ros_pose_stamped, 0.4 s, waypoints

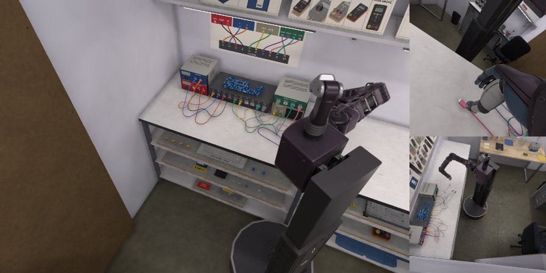R 218 -477 940, -5 -2 -100, -38 92 0, 40, tips 13 13 104, 18 66 105, 3 66 105, -10 66 102, -23 68 92. Base. Camera -303 627 2125, 56 -33 -76, -54 -84 -3
pose: {position: {x: 0.2176, y: -0.4770, z: 0.9403}, orientation: {x: 0.194, y: -0.981, z: 0.005, w: 0.025}}
gripper: {position: 0.0405}
thumb: {thumb_x: 0.0127, thumb_y: 0.0127, thumb_z: 0.1041}
index: {index_x: 0.0176, index_y: 0.0660, index_z: 0.1051}
middle: {middle_x: 0.0034, middle_y: 0.0656, middle_z: 0.1050}
ring: {ring_x: -0.0102, ring_y: 0.0660, ring_z: 0.1018}
little: {little_x: -0.0234, little_y: 0.0680, little_z: 0.0919}
base: {forward: 0.0000, left: 0.0000, turn_left: 0.000}

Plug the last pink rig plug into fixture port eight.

pose: {position: {x: 0.2178, y: -0.4767, z: 0.9051}, orientation: {x: 0.194, y: -0.981, z: 0.006, w: 0.024}}
thumb: {thumb_x: 0.0126, thumb_y: 0.0128, thumb_z: 0.1041}
index: {index_x: 0.0176, index_y: 0.0658, index_z: 0.1051}
middle: {middle_x: 0.0033, middle_y: 0.0662, middle_z: 0.1050}
little: {little_x: -0.0234, little_y: 0.0681, little_z: 0.0918}
